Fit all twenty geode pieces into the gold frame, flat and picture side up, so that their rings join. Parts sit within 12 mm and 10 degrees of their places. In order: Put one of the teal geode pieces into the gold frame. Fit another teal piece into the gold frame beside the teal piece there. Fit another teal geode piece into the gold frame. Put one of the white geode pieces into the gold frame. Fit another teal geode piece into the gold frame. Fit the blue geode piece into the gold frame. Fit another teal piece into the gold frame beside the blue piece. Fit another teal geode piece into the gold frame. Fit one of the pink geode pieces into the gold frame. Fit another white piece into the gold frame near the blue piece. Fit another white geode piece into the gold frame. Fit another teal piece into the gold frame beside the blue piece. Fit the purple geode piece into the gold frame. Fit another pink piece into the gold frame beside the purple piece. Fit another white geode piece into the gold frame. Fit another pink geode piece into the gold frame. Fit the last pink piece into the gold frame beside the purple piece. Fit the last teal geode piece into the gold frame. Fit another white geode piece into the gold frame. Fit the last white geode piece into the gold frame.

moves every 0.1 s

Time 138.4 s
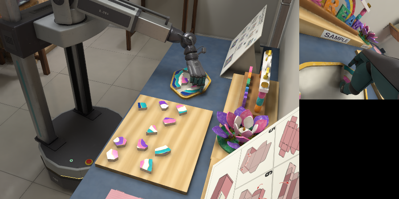C538 R559712543498599487536489407031t515511622i515581623m507533575r492529568l483530560e524658578

Ri500503500m500503510l500500505
Rm499503507r500501503
R500497499m499502505r500501503l500501502
R500494499i500497500r500502505l500502507
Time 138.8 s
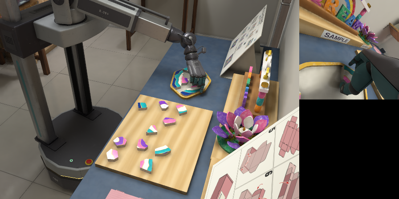C538 R559712543498599487536489407033t515512622i515584623m506536585r492530574l482531565e524658578

R498489496500499500500t500501500i500498500
R496486491500498500500t500505500i500494500m501500500r500500501l500501503
R490484480501495501500t500500501i500499500m500500501r500500501l500500502
R484484468502492501500t500501500i500499500l500500501
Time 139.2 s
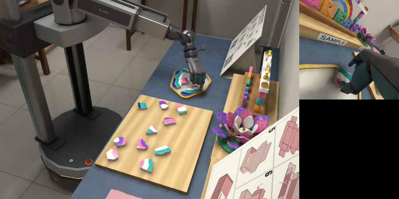C538 R558707541498599487538489408029t515514622i515580623m506536586r491531578l482532569e521653574

R477487455502488501500i500501500
R473490447502486501500t500501500
R471494443502485500500t500501500r500500499
R471497442502485500500
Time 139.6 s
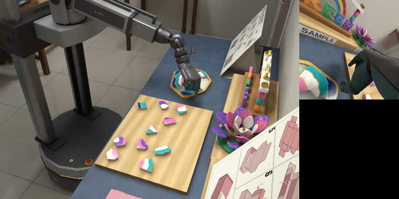C538 R547702519498600490556493418029t515514622i515580623m506536587r491531579l482532570e507648554

R470500442501485501500
R470500442501485501500
R470500442501485500500
R470500441501484500500
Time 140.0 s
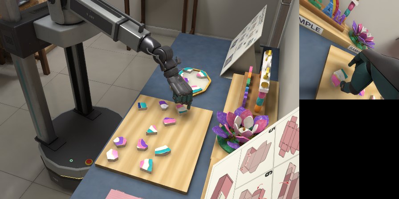C538 R535702495500600492573495432029t515515622i515580623m506536587r491531578l482532570e493648530

R470501442501484501500
R471500442502485501500
R471500443502485500500
R471500443501484500500
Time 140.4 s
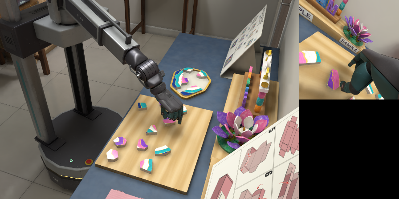C538 R522702471501600495586497449029t515515622i515580623m506536587r491531578l482532570e481648503

R471500443501484500500
R471500442501484500500
R471501443501485500500
R471501443501485500500
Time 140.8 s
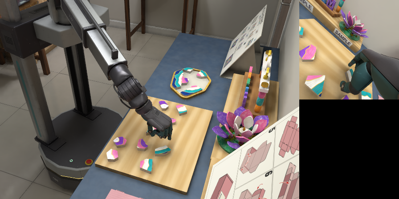C538 R510702447502600497595497470029t515515622i515580623m506536587r491531578l482532570e470648475

R472500445501485500500
R474500448501486500500
R479502459501489500500
R485505471501492500500
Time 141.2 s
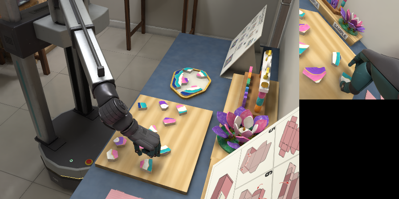C538 R499702426503600499599497489029t515515622i515580623m506536587r491531578l482532570e461649449

R492505484
R497504493
R500502499
hold
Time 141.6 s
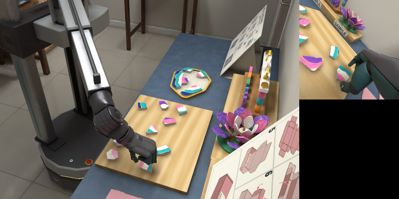C538 R497704422503600500600497493029t515515622i515580623m506536587r491531578l482532570e459651443

hold
hold
R501500500500499500500
R501502500
R501506500
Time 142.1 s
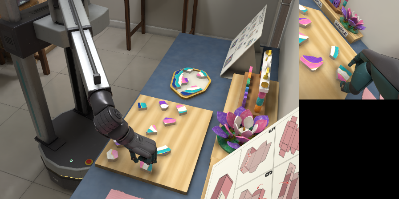C538 R497705422503600500600497494029t515515622i515580623m506536587r491531578l482532570e459651443

R501509500
R500509500
R500508500
R500507500
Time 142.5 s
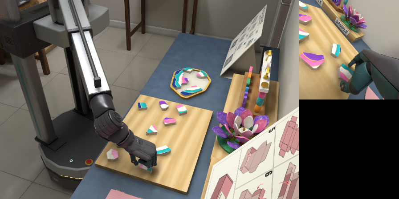C538 R497708422503600500600497494029t515515622i515580623m506536587r491531578l482532570e459654443

R501506500t500502500i499496500
Rt500506500i499492500
R501502500t500509500i500489500
Rt500509500i500495500
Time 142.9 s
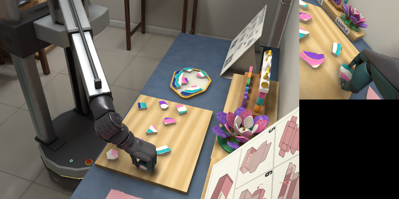C538 R497710422503600500600497494021t515519622i515574623m506536587r491531578l482532570e459656443

Rt500498500i500496500
R500500500t501502499i501491499m500499498r500499498l501500499
Rt501508498i502485498m501498496r500499496l501499496
Rt501512497i502486498l502499496
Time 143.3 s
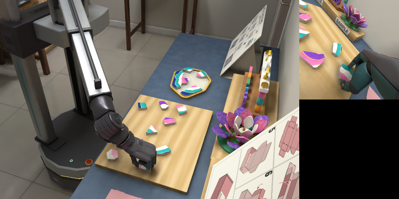C538 R497709422503600500600497494021t515517622i515570623m506535584r492531576l482531568e459655443

Rt501517497i501487498m500498496r500499496l502499496
Ri501486498m500498496r500499496l502500496
Rm500498496r500499496l501499496
Rt501514497m500499496r500499496l501499496
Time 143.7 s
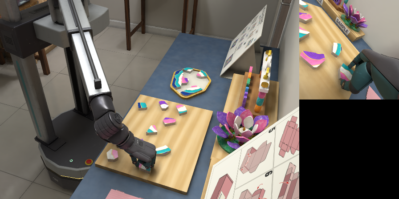C538 R497709422503600500600497494018t515518622i515571623m507533580r492530572l484530563e459655443

Rm500499496r500499496l500499496
Rm500499496r500499496
Rm500499496r500499496
R501501501m500499496r500499496l500501499
hold
Rm500500497r500500496l500501499
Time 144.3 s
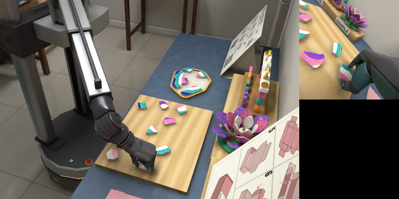C538 R497709422503600500600497494018t515518622i515570623m507531573r492528566l483530558e459656443

hold
hold
R501498501m500501498r500501498l501500500
R501494502
R504489508
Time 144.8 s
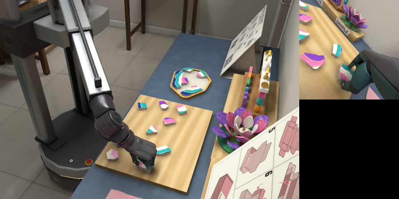C538 R497708423503600500600497494019t515518622i515570623m507533571r492529565l483531557e459655443

R509486516500501500500
R517486530500503500500
R523487542500505500500
R528491552500505500500
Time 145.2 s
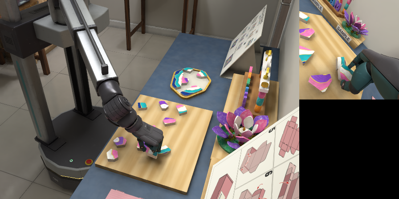C538 R505703437503600499599497489019t515518622i515570623m507533570r492529565l483531557e464650456

R531495557500505500500
R532498558500505500500
R532499558500506500500
R531500557500506500500
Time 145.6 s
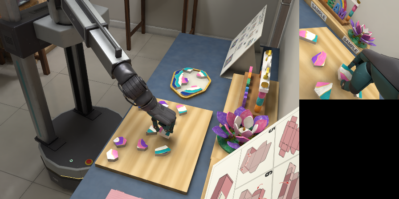C538 R518702461502600499598498481019t515518622i515570623m507533570r492529565l483531557e474648480

R531500558501505500500
R531500558501505499500
R531500558500505499500
R531500557500505500500
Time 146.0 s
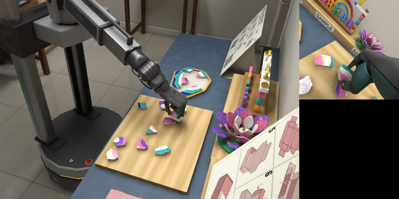C538 R531702486503600499596497473019t515518622i515570623m507533570r492529565l483531557e484648505

R531500557500506500500
R531500557501506500500
R531500557501505500500
R531500557500505499500
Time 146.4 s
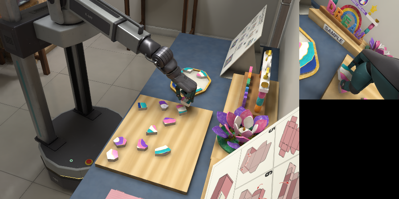C538 R543702510502600499594498466019t515518622i515570623m507533570r492529565l483531557e494647528

R531500557500505499500
R531501558501506500500
R531503557501506500500
R530505555501505499500
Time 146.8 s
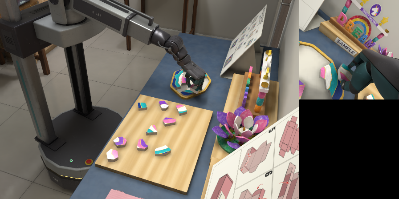C538 R556703534502600498591497458019t515518622i515570623m507533570r492529565l483531557e505647550

R528508552501505499500
R523509542501504500500
R517509530500503500500
R509508516
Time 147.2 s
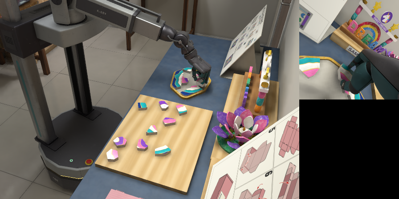C538 R565706551502600498588497453019t515518622i515570623m507533570r492529565l483531557e514650566

R504506506
R501503501
hold
hold
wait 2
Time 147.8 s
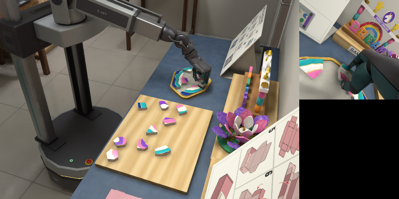C538 R566707552503600498588497453019t515518622i515570623m507533570r492529565l483531557e515652568

hold
R499500498
hold
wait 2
R500501497501500499500
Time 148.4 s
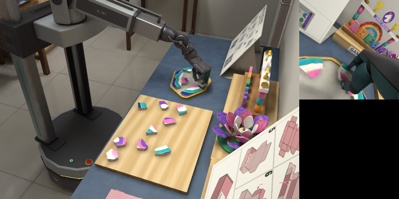C538 R565708551503600498588497453019t515518622i515570623m507533570r492529565l483531557e515652568

R500503496
R500505497501499499500
R500507498
R499507498499500498500
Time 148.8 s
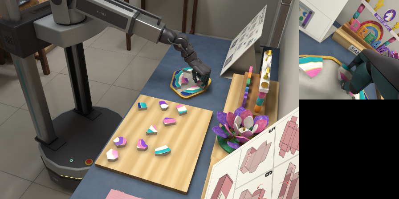C538 R566710551504600499589496454019t515518622i515570623m507533570r492529565l483531557e514654567

R499505498498500496500
R499504497498500496500
R499503497498500497500t501511498i502489499
R500502497499500498500t500504500i500496500
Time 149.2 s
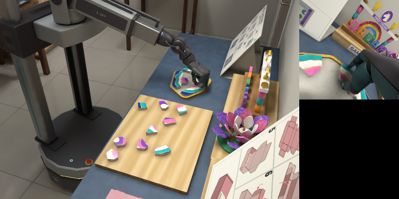C538 R565712550509599496588490454019t515517622i515570623m507533570r492529565l483531557e512657567

Rt500499500i500501500r500499500
R500501499r500500501
Ri500502500r500500499
R500500499t500500499r500500499
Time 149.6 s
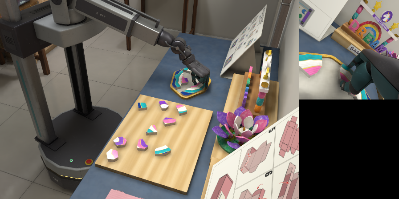C538 R565712550510599496588490454022t515516622i515572623m507533570r493529565l484531557e512657567

Rt500498500i500503500r500500499
Rt500494500i500508500m500500504r500500503l500500502
Rt500492500i500511499m500500507r499500505l499500508
Rt500496500i500508500m499502511r499502509l499500507
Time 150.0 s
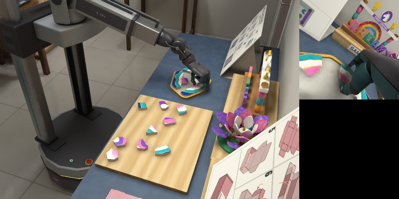C538 R565712550510599496588490454032t515509622i515581623m507533575r492528569l483530561e512657567

Rt500499500m499502509l499501509
Rt500502500m500502506r500501503l500502506
Rt500503500i500499500m500502504r500501503l500502505
Rt500503500m500501503r500501503
R500497499m500501503
